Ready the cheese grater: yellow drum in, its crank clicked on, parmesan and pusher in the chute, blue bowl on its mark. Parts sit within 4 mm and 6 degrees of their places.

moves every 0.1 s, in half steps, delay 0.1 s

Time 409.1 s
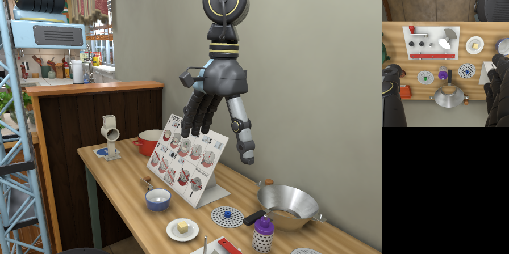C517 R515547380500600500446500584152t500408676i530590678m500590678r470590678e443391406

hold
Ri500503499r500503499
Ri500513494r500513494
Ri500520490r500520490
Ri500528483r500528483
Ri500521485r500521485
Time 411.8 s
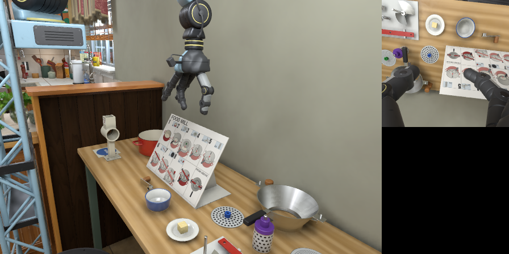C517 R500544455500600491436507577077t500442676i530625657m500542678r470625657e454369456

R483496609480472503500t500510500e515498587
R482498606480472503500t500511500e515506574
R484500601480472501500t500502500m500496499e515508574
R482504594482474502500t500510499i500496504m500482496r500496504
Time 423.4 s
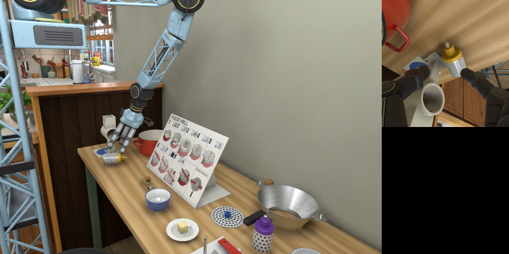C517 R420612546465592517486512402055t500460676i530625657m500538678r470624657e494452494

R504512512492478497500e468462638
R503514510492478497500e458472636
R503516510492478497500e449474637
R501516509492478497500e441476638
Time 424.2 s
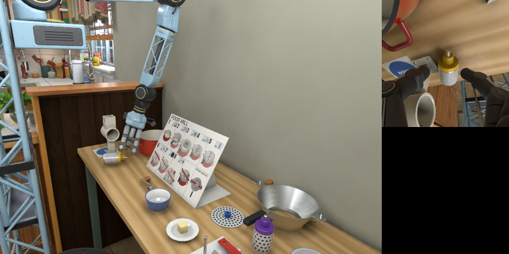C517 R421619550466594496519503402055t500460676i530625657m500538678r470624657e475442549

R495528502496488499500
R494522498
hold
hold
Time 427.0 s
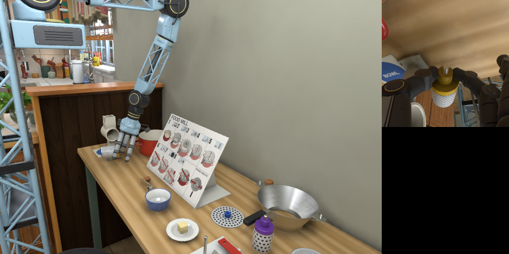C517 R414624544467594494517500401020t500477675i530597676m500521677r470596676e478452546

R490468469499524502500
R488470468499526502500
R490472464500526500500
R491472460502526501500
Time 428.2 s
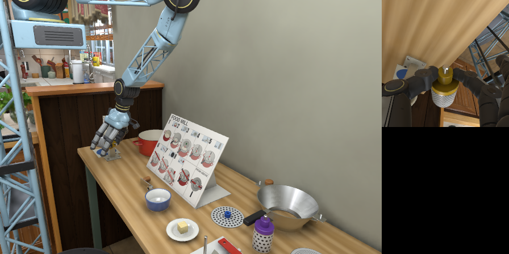C517 R413606519470594516453500412020t500477675i530595676m500521677r470595676e492456457

R542496484500536500500
R543506505500536500500
R532512524500534500500
R514514537500532500500e473566445
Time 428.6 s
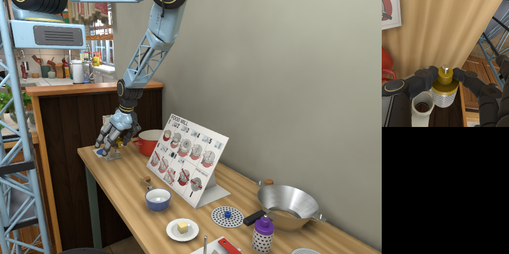C517 R422606517475594523431500427020t500477675i530595676m500521677r470595676e486456436

R497510548500528500500
R481506551500522500500
R476502547501514498500
R478500537
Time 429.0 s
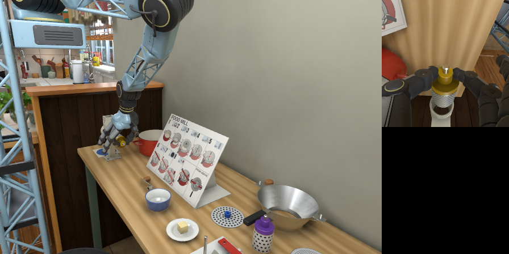C517 R420608527480594527419499442020t500477675i530595676m500521677r470595676e481471429

R485500522
R492500510502500501500
hold
hold
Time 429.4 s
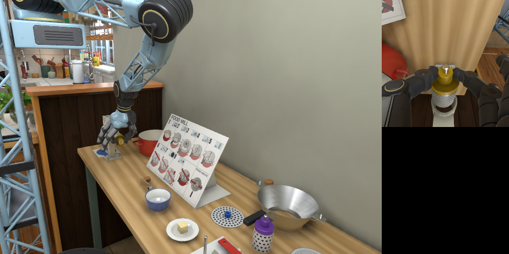C517 R418608531481594528418500443020t500477675i530595676m500521677r470595676e481478430

R493500506504498501500
R486500514505498504500e498512499
R486500514e498516506
R491498512e500512506
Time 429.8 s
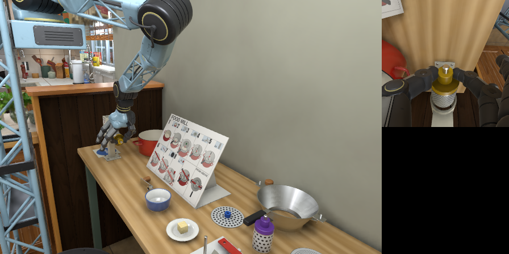C517 R416608533479593530418500442020t500477675i530595676m500521677r470595676e481479430

R491498512
R491500514
R487500517
R485500522
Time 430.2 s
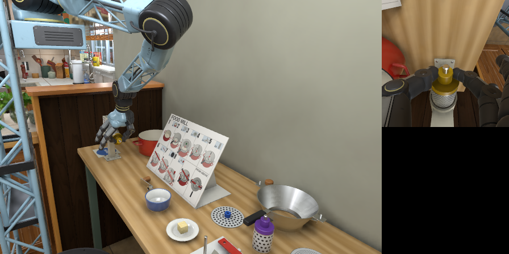C517 R414608536479593530419500442020t500477675i530595676m500521677r470595676e481482431

R478498530
R474498537e500540528
R473500539e499544527
R471500538e501540532
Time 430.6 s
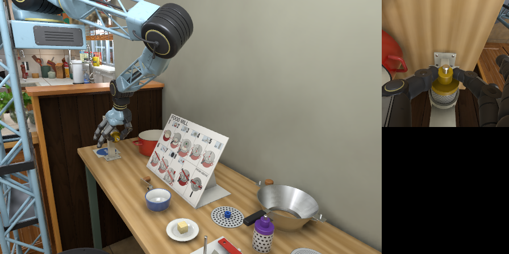C517 R409608543479593530419500442020t500477675i530595676m500521677r470595676e482488436

R477498534e501532532
R481500527e501526526
R484500520e504514525
R489500513e507502526
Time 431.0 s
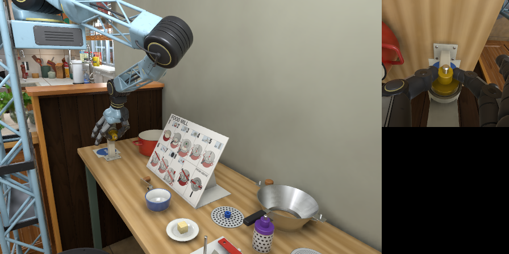C517 R404608549479593530419500442020t500477675i530595676m500521677r470595676e482495443

R495498509
R498498506
hold
R499500502
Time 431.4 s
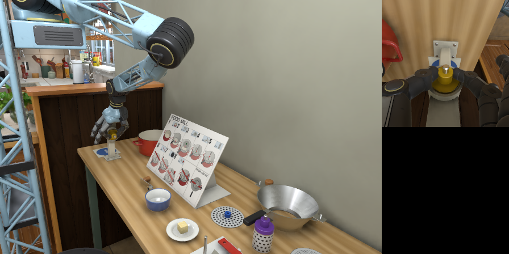C517 R403608551479593530419500442020t500477675i530595676m500521677r470595676e483496447

R499500502
hold
Rt500505497i500493502m500483493r500509496
Rt500484500i500492503m500509500r500517491
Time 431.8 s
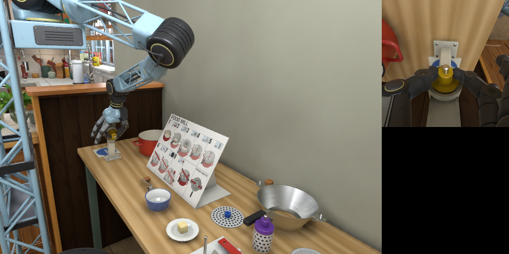C517 R403608551479593530419500442021t500477675i530595676m500521677r470595676e483496447

Rt500484499i500482506m500507499r500517490
Rt500484498i500482505m500508498r500516489
Rt500496500i500482505m500511500r500513490
Rt500503501i500482503m500514502r500513489
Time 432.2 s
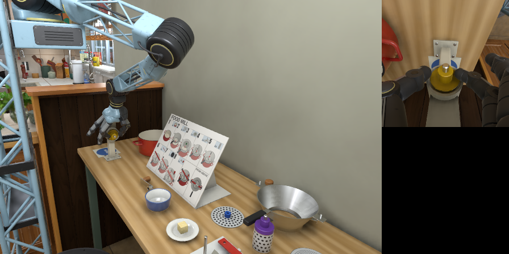C517 R403608551479593530419500442043t500461674i530576682m500527676r470616665e483496447

Rt500506501i500482503m500514502
Rt500505501i500482502
Ri500482501m500504500
Ri500482500
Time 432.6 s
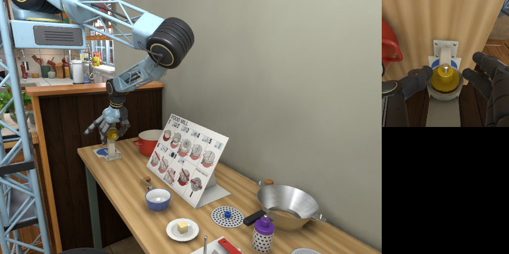C517 R403608551479593530419500442053t500466675i530555685m500542678r470626656e483496447

Ri500482499
Ri500482498
Ri500482497
R501500496i500482496
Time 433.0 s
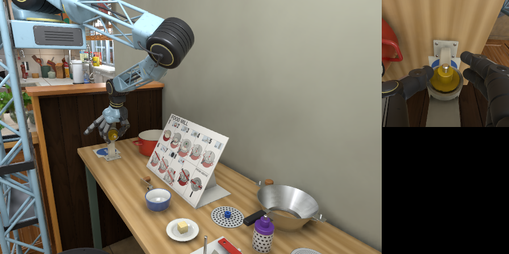C517 R403608551479593530419500442052t500467676i530532684m500542678r470626655e483496447

R511494483i500483495
R524488464500498500500i500487496
R537482445501492498500e509424465
R544480433500482496500i500496499e514402473
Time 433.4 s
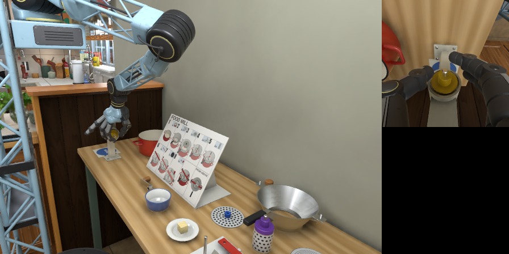C517 R407606546479593530419500441052t500467676i530513679m500542678r470626655e484491444

R541482436498472493500
R533488444498466493500
R531492452498462493500
R531494452499462491500
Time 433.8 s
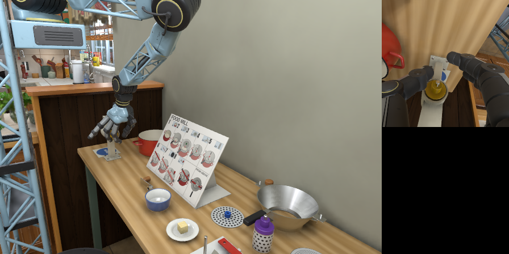C517 R415603533478594525434504425052t500467676i530511678m500543678r470626655e487470443

R531494450497462490500
R529494449497462490500e512424549
R529496451496462492500e509430546
R529498449498462493500e505436544
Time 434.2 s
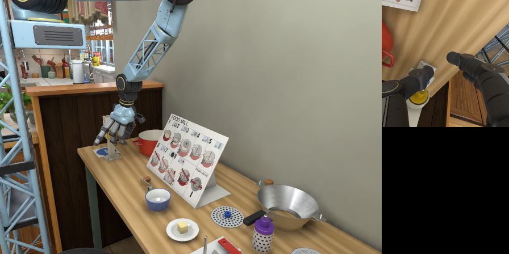C517 R421602521479596518458507409052t500467676i530511678m500543678r470626655e491451452

R532498448499462491500e503440544
R532500448497462490500
R532502448497462490500
R533504450497464490500e499468521
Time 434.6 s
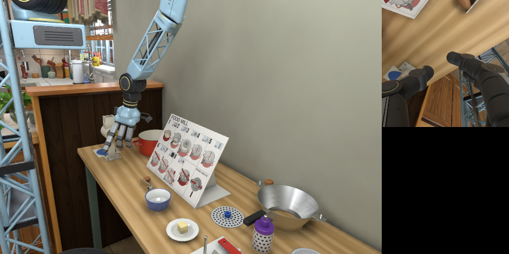C517 R428602510481598511486509401052t500467676i530511678m500543678r470626655e492439461

R532506448497464490500e496482494
R532506448497462490500e495488485
R531510450499462491500e496490492
R533514452499462491500e500490506
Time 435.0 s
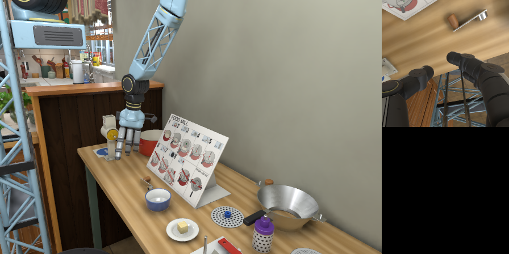C517 R436603499486599506515508401052t500467676i530511678m500543678r470626655e491434461

R533518452497464490500e501496513
R534520455497464490500e503500514
R532522459497462490500e504506512
R532526460497462490500
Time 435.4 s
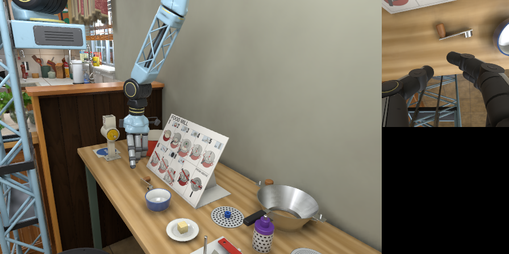C517 R444608488492600501546505411052t500467676i530511678m500543678r470626655e491433462

R528534465497464490500
R526538471499466491500
R525544477498472493500e505542498
R523548485498478495500e504546489
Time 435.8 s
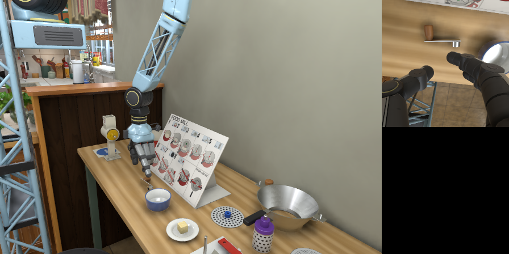C517 R449615481497600499565501424052t500467676i530511678m500543678r470626655e492438463

R517548494500486496500
R512540502
R506522502
hold
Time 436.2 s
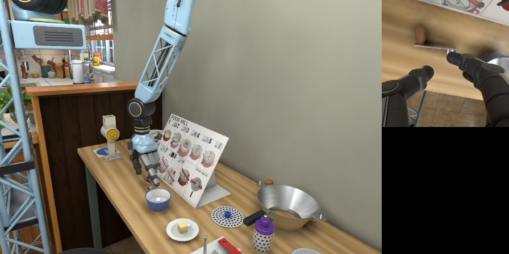C517 R453624480500600499572499430052t500467676i530511678m500543678r470626655e493447462

hold
hold
R505510508498498499500
R512524515497498501500
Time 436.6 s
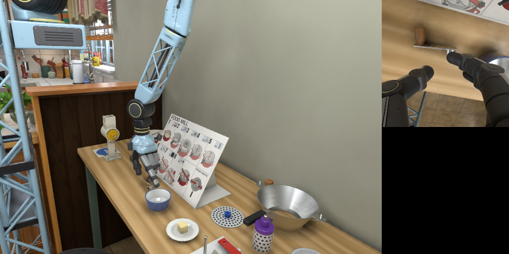C517 R453624480500600499572499430052t500467676i530511678m500543678r470626655e493448462

R513538516
R510548512
R507548505500498500500
R502542501
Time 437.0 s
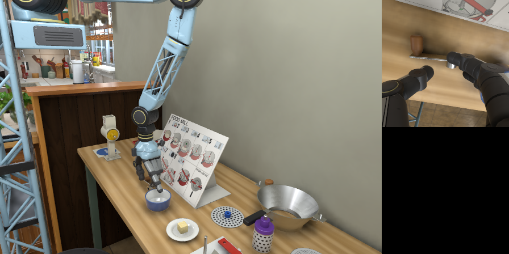C517 R455633483499600498572499431052t500467676i530511678m500543678r470626655e494455468

R499530502
R497522501
R500512500
hold
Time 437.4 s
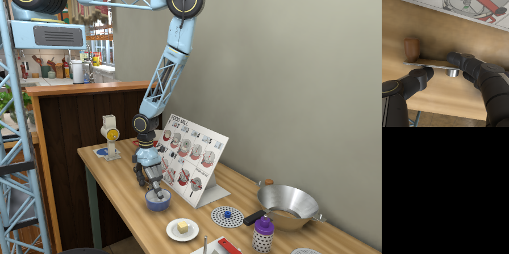C517 R455640483499600498573499431052t500467676i530511678m500543678r470626655e494462469

hold
R500498500
hold
hold
Rt500515501m500490501
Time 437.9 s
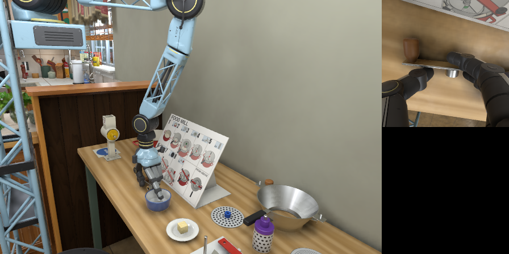C517 R456640483499600498573499431052t500467676i530511678m500543678r470626655e494462469

hold
Rt500516500m500490501
Rm500489500
Rm500489499
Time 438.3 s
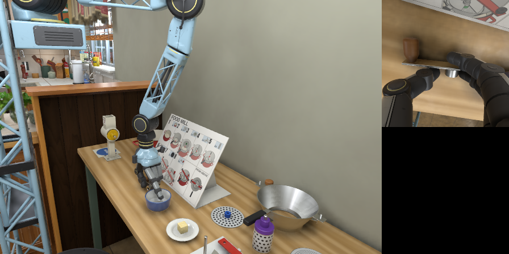C517 R456640483499600498573499431030t500480677i530511678m500534679r470626655e494462469

Rm500490499
Rt500504499m500487498
Rt500506498m500486497
Rt500508497m500485496
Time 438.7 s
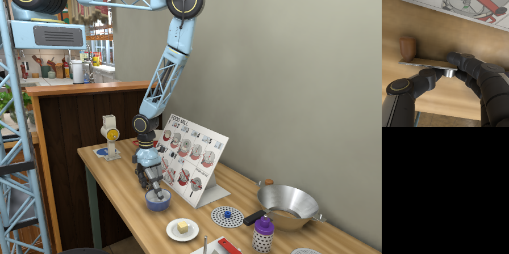C517 R456640483499600498573499431020t500483677i530511678m500526679r470626655e494462469

Rt500510496m500483495
Rt500513495
Rt500514494
R500498500
R500482500
R499462502500502500500e500464489
R495446509500512500500
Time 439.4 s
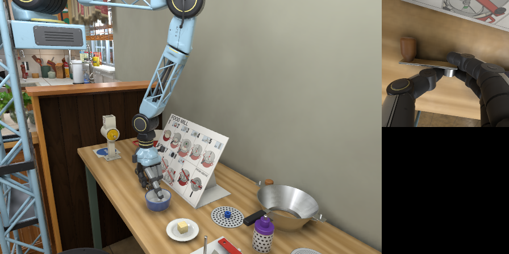C517 R456638483499600498573499431019t500484676i530511678m500527680r470626655e494461469

R489438513500522500500
R482442521500530500500
R480452527500536500500
R476462530500538500500
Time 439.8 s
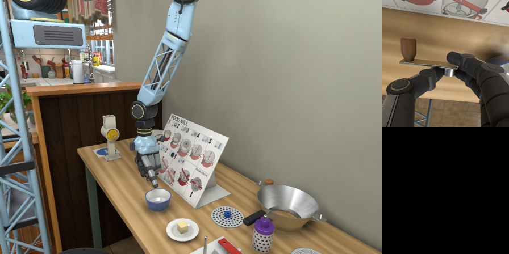C517 R453626486499600498562499422019t500484676i530511678m500527680r470626655e493450466

R474468535503538499500
R473472539503536499500
R469474538500536500500
R468478541500538500500e498512478
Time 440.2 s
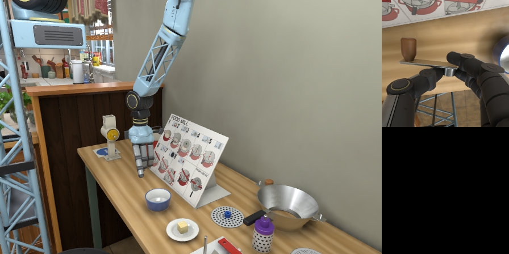C517 R448618494499600498537499407019t500484676i530511678m500527680r470626655e493448461

R466480545500538500500e496522471
R466482545502536501500e494530475
R466482545503536499500
R466484547501538498500
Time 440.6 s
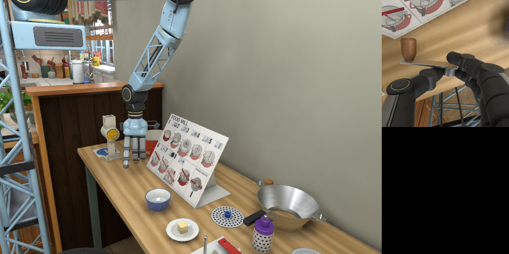C517 R441614503499600498510498401019t500484676i530511678m500527680r470626655e492452457

R466488547501538498500
R466488547500536500500e495550483
R465490549502536501500
R465490549503538499500
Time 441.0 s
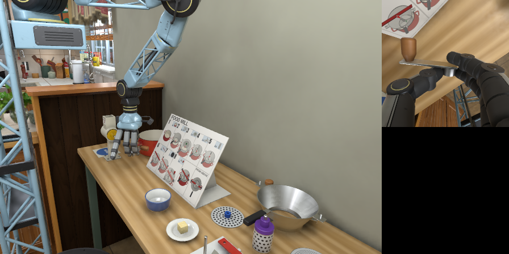C517 R433611513499600498482498402019t500484676i530511678m500527680r470626655e491461454

R465492549501538498500
R465492549501536498500e494564500
R465492549501536498500e491570497
R465492549501536498500e488574504
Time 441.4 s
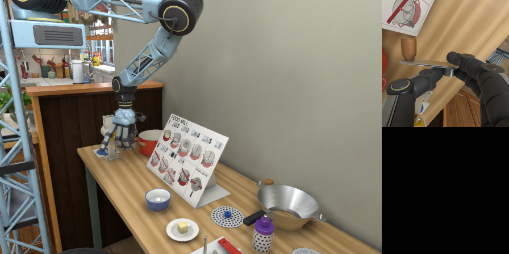C517 R426609524499600499455499411019t500484676i530511678m500527680r470626655e490474454

R465494549503536499500e486572510
R465496549502534501500e486568514
R466496547500532500500e490560526
R467496548501526498500e503532561
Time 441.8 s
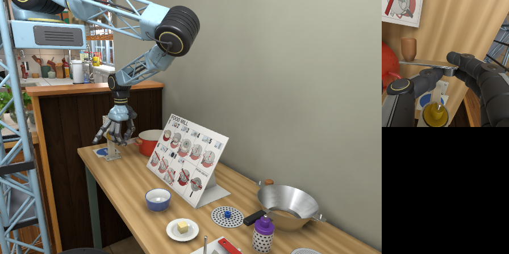C517 R418607534499600500432499426019t500484676i530511678m500527680r470626655e487489455

R467496548501518498500e507518573
R472498541500510500500e503516561
R478500530e506502553
R488498515e507492539
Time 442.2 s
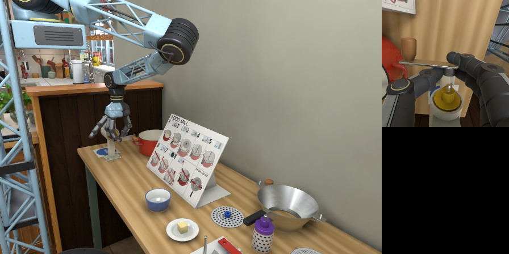C517 R412607544500600499422500437019t500484676i530511678m500527680r470626655e488495468

hold
R500500500
hold
R500500500
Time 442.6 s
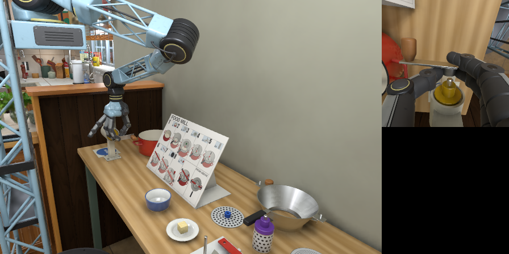C517 R410606546500600500422500437019t500484676i530511678m500527680r470626655e489494473

R497500503497500497500
R492500505493500495500
R488500508491498495500
R489500507491498495500
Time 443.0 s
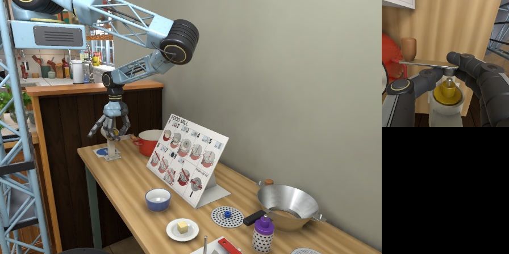C517 R409607547501600497422499437019t500484676i530511678m500527680r470626655e489495477

R489500507493500495500
R491500507
R492498510e496510511
R494498511e495510507
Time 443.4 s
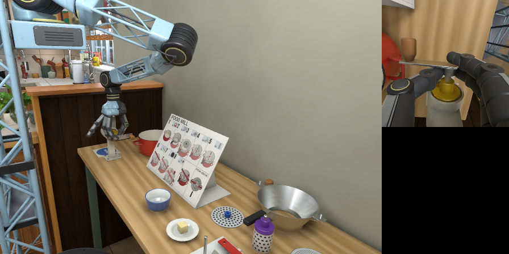C517 R407607548504600493422499437019t500484676i530511678m500527680r470626655e488497485

R495500509
hold
hold
hold
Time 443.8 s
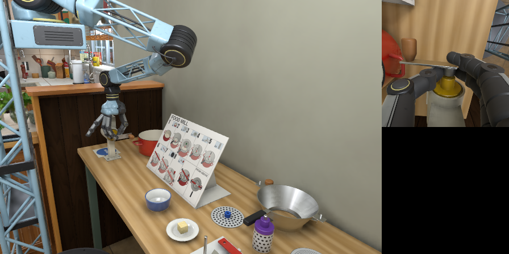C517 R406607550504600493422499437019t500485676i530511678m500527680r470626655e488498486

R497500501509506505500
R495500507516512510500e504488461
R491498512510510508500e507482494
R484498520e504490529
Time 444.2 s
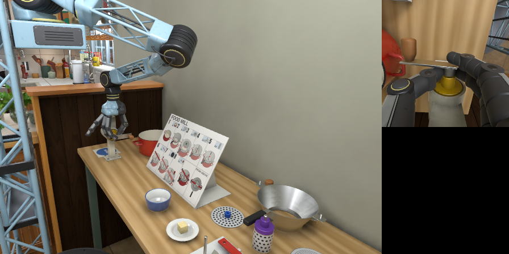C517 R406607551501600498420499441019t500485676i530511678m500527680r470626655e488497482

R480500527502500501500e499500536
R476500530t500501500m500492497e495512530
R481500523t500502500m500487496e495514519
R484502520t500503500m500484495
